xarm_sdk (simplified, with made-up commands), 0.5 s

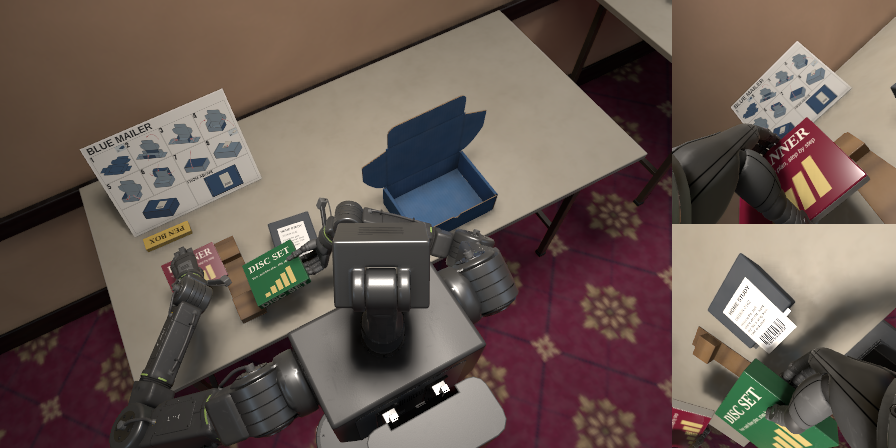R 439 46 916, 15 97 -21, -3 -21 -98, 18, tips 14 22 105, 20 52 105, 4 52 105, -9 52 102, -23 52 92. L 545 275 905, 27 0 -96, -96 0 -27, 81, tips 13 14 102, 18 -93 102, 3 -93 104, -10 -93 101, -24 -86 87. Base. Camera -175 121 2112, 48 -16 -87, -45 -89 -9
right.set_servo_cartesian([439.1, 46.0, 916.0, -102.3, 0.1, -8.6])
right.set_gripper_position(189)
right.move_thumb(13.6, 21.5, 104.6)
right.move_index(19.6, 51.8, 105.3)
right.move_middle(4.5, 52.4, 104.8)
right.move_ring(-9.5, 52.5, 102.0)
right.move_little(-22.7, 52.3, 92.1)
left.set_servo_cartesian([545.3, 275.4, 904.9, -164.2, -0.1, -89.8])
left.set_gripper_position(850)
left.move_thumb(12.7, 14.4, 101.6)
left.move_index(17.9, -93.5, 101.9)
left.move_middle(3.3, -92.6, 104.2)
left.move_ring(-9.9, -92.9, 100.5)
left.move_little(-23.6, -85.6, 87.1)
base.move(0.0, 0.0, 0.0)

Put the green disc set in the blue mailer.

right.set_servo_cartesian([439.0, 45.6, 916.4, -102.2, 0.1, -8.6])
right.set_gripper_position(28)
right.move_thumb(14.8, 57.7, 86.7)
right.move_index(16.4, 30.5, 95.8)
right.move_middle(3.6, 44.1, 101.6)
right.move_ring(-9.2, 48.4, 100.8)
right.move_little(-22.1, 50.1, 91.7)
left.set_servo_cartesian([543.0, 277.0, 907.7, -163.9, 0.0, -89.9])
left.set_gripper_position(840)
left.move_thumb(9.5, 0.8, 103.7)
left.move_index(17.7, -79.5, 105.9)
left.move_middle(4.3, -82.0, 105.0)
left.move_ring(-9.1, -86.3, 102.7)
left.move_little(-23.6, -86.1, 86.8)
base.move(0.0, -0.2, 0.0)
